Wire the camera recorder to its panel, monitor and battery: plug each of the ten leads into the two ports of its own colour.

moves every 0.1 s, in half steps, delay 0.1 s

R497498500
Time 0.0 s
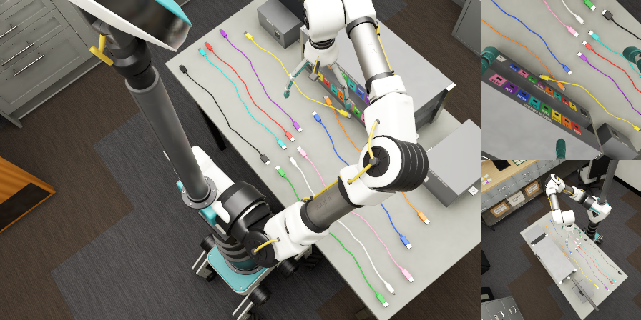C567 R514775411500600500431500572175t500404700i583548700m417548700e541707326

R488496504t500506500i495497500m505497500
R476490515t500512500i490494500m510494500
R463486525t500512500i490494500m510494500
R459484528t500511500i491495500m509495500
R466488522t500511500i490495500m510495500
R480492511t500511500i491495500m509495500
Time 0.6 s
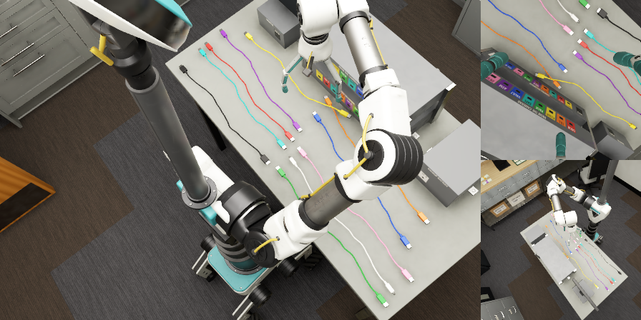C567 R508773415500600500431500572143t500423700i568539700m432539700e537706331

Rt500511500i491495500m509495500
Rt500511500i491494500m509494500
Rt500511500i491494500m509494500
Rt500511500i490494500m510494500
Rt500511500i490495500m510495500
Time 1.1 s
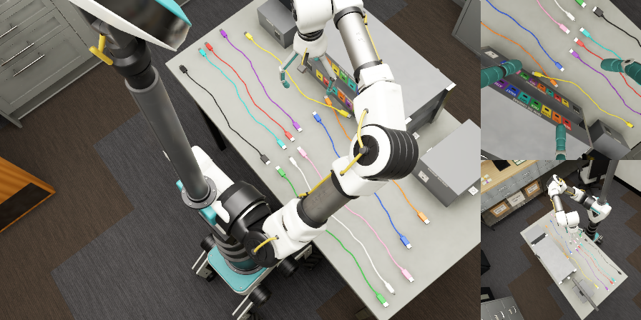C567 R508773416500600500431500572107t500441700i553530700m447530700e537706331

Rt500511500i490495500m510495500
R493496501t500512500i490494500m510494500
Rt500512500i490494500m510494500
Rt500512500i490494500m510494500
Rt500512500i489494500m511494500
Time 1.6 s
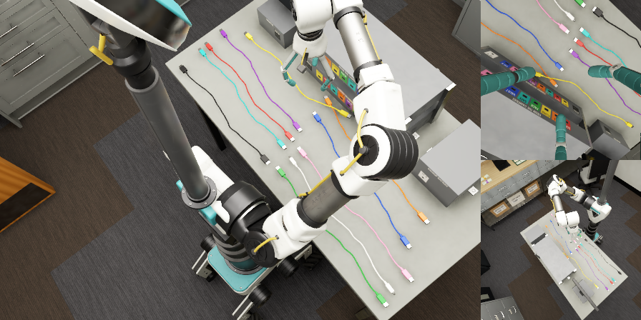C567 R507773416500600500431500572073t500459700i538522700m462522700e536705331

Rt500512500i489494500m511494500
Rt500513500i489494500m511494500
Rt500506500i489494500m511494500
R496490498t500505500i495497500m505497500e506500501
R496476498t500503499i498499499m502499499e510494502
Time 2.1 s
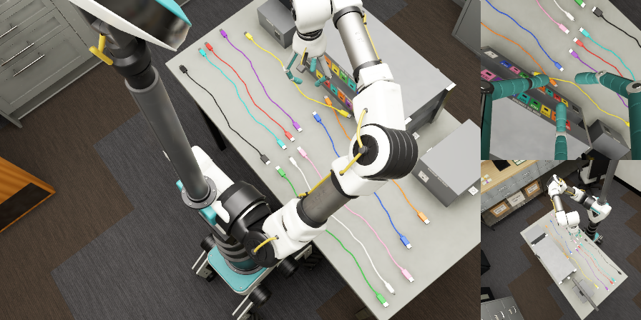C567 R507772416500600500431500572034t500476700i520512700m480512700e537705331

R495458497502500499500t500511497i490494496m510494496e513482503
R494442499t500502499i497498499m503498499e511472504
R494434499t500505499i492495498m508495498e509466505
R496434501t500495502i504502502m496502502e508464507
R498440501e507464505
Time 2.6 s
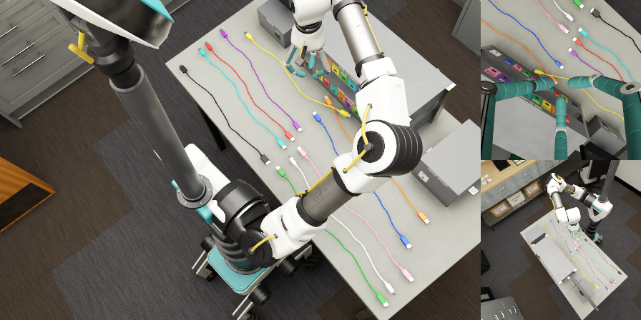C567 R507761416500600501431499572019t500483698i514508698m486508698e538699332

R498448501e507466505
R497454500e507468505
R496454501e508470507
R498456501e511472507
R498466501e515478509
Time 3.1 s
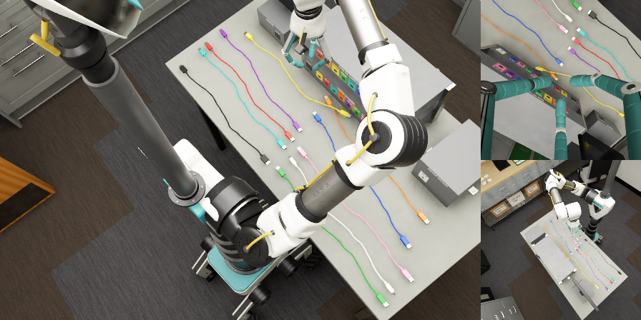C567 R507751416500600501431500572029t500479700i518510699m482510699e539692333

R498482501498500501500e516492507
Re512502506
hold
hold
R494496499
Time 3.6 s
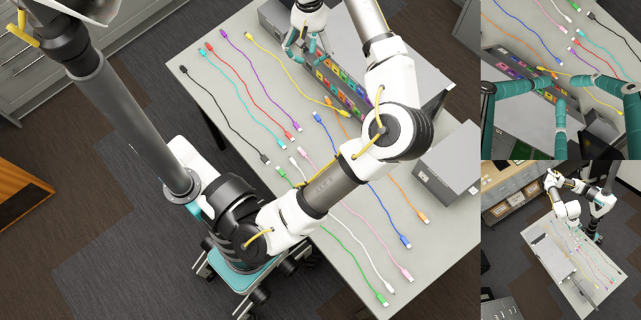C567 R508748416499600500431500572029t500479700i518510699m482510699e541691335

hold
B499501500
B495508497
B488519494
B480531490
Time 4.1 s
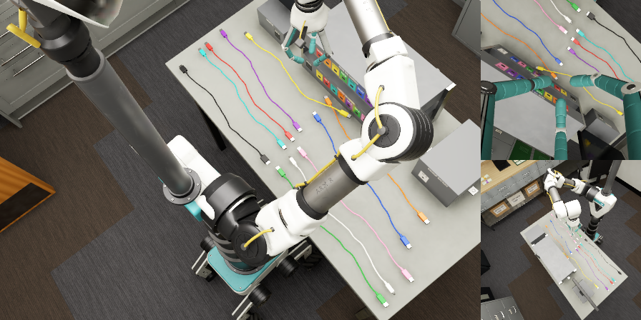C567 R506748415499600500431499573029t500479700i518510699m482510699e537690335

B474541487
B469548485
B466552484
B465552483
B467550483
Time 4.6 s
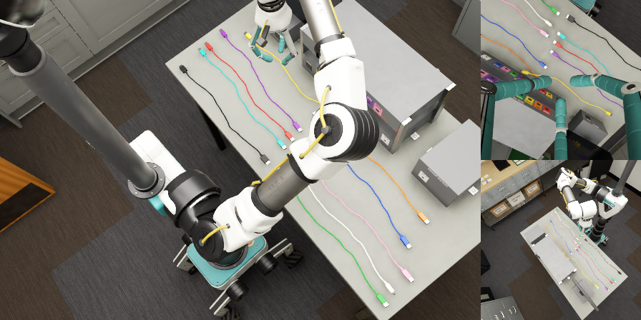C567 R478748420500600500435500576029t500479700i518510699m482510699e506690338

B470545485
B475537488
B481527491
B489517494
hold
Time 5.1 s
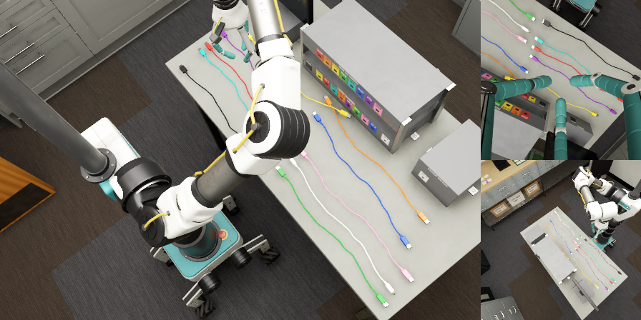C567 R461748423500600500438500579029t500479700i518510699m482510699e487691337

hold
hold
hold
hold
hold
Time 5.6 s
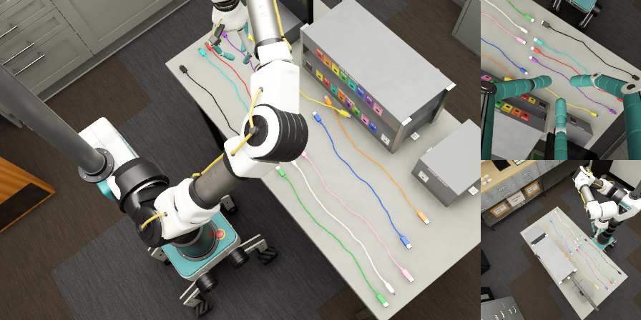C567 R462748421499600500439499579029t500479700i518510699m482510699e487691337

hold
hold
hold
hold
hold
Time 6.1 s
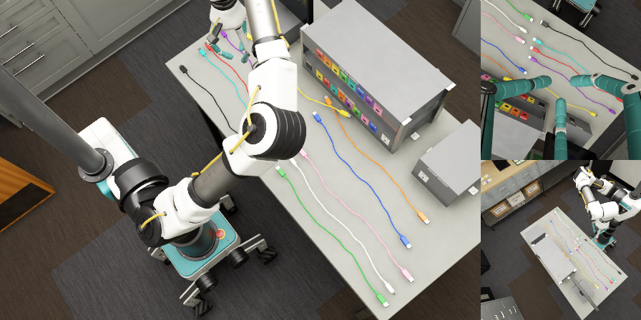C567 R462748423500600500439500579029t500479700i518510699m482510699e486690338

R496498501
R492502503501496501500
R483506506504492507500e507506496
R472514509506484511500e510510493
R462518513509478517500e513512493
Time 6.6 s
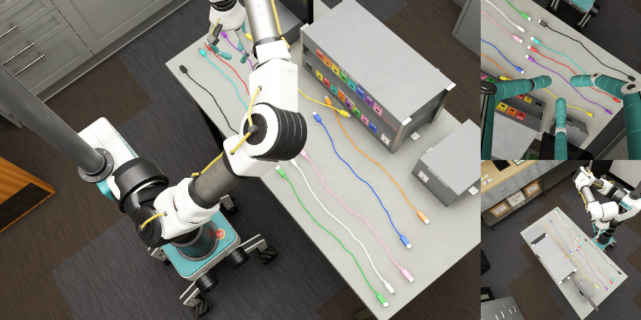C567 R459749423496600502435496576029t500479700i518510699m482510699e487691338

R451522516511472523500e517516491
R438522520516468530500e520518489
R428522521520464534500e523522486
R418522523524462538500e527528484
R412518526531462542500e530532482
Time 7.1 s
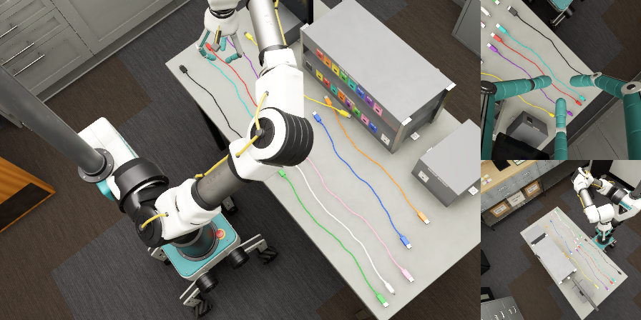C567 R445754428474596510422473557029t500479700i518510699m482510699e490694336

R408510530537464545500e530534479
R407502531543466548500e531536477
R411492536547472547500e534540474
R419484538552478547500e535544473
R432480545554488545500e535546470
